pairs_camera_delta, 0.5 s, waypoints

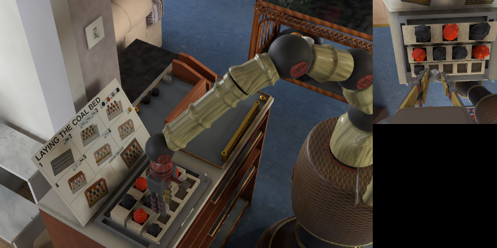R -72 252 1483, 0 67 74, 51 -63 58, 33. Base. Camera 1369, 1 -68 -73

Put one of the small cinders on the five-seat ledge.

position x=-1 y=+29 z=+26 rotation rx=-0.7 ry=-0.1 rz=+0.4 grip=-33 | base forward=+0 left=+0 turn_left=+0.0
